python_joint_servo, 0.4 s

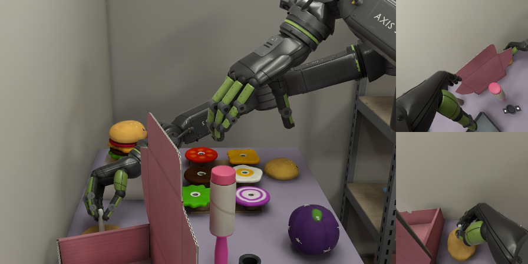R joints 67 25 -77 45 -98 17 -137, 751 -155 74, 29 63 -71, 95 -29 13, 4, tips 15 37 124, 21 57 125, 4 56 126, -12 51 122, -28 53 109. L joints 100 32 -70 97 68 -97 60, 533 114 351, 0 0 -100, -100 0 0, 96, tips 15 12 123, 21 -106 124, 4 -106 125, -13 -107 122, -28 -104 102. Torso joints 411. Base. Camera 793 759 611, -24 -90 -37, -97 26 1
right.servo_j([1.177, 0.437, -1.351, 0.786, -1.716, 0.299, -2.392])
right.gripper.move(0.004)
right.move_thumb(0.015, 0.037, 0.124)
right.move_index(0.021, 0.057, 0.125)
right.move_middle(0.004, 0.056, 0.126)
right.move_ring(-0.012, 0.051, 0.122)
right.move_little(-0.028, 0.053, 0.109)
left.servo_j([1.749, 0.559, -1.221, 1.697, 1.190, -1.701, 1.045])
left.gripper.move(0.096)
left.move_thumb(0.015, 0.012, 0.123)
left.move_index(0.021, -0.106, 0.124)
left.move_middle(0.004, -0.106, 0.125)
left.move_ring(-0.013, -0.107, 0.122)
left.move_little(-0.028, -0.104, 0.102)
torso.move(0.411)
base.move(0.000, 0.000, 0.000)

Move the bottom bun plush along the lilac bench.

right.servo_j([1.205, 0.519, -1.370, 0.901, -1.791, 0.328, -2.275])
right.gripper.move(0.000)
right.move_thumb(0.017, 0.051, 0.119)
right.move_index(0.021, 0.048, 0.121)
right.move_middle(0.005, 0.050, 0.122)
left.servo_j([1.750, 0.559, -1.221, 1.699, 1.190, -1.701, 1.045])
